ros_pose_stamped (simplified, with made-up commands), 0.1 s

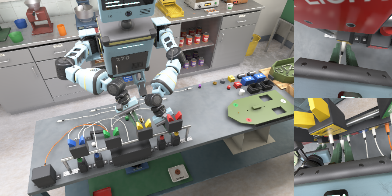R 675 -107 168, 49 29 -83, -1 -94 -33, 10. L 701 80 54, 48 35 -80, -1 -91 -40, 18. Base. Camera 1312 -228 952, -70 20 -69, 30 95 -3
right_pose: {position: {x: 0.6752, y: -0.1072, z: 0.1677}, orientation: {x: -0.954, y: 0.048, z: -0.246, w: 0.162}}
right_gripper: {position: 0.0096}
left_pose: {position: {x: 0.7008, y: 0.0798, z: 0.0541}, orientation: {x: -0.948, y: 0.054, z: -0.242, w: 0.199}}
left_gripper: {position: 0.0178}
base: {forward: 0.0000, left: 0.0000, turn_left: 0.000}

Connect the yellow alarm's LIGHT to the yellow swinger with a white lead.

right_pose: {position: {x: 0.6746, y: -0.1073, z: 0.1680}, orientation: {x: -0.954, y: 0.048, z: -0.246, w: 0.162}}
right_gripper: {position: 0.0002}
left_pose: {position: {x: 0.6999, y: 0.0802, z: 0.0540}, orientation: {x: -0.946, y: 0.056, z: -0.248, w: 0.198}}
left_gripper: {position: 0.0229}
